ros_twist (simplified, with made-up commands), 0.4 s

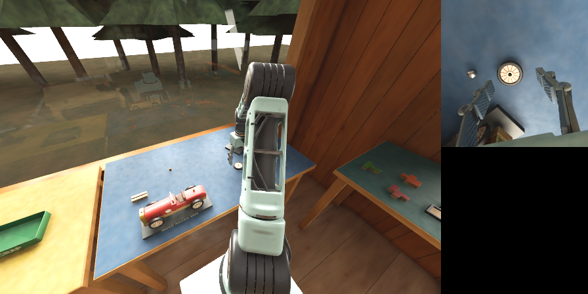R 484 -264 71, 0 1 -100, -1 100 1, 84. Base. Camera -4 96 677, 68 -34 -65, -45 -89 0

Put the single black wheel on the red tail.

twist: {linear: {x: 0.004, y: -0.023, z: -0.034}, angular: {x: 0.00, y: 0.00, z: 0.00}}
gripper: {position: 0.084}
cmd_vel: {linear: {x: 0.000, y: 0.000}, angular: {z: 0.000}}
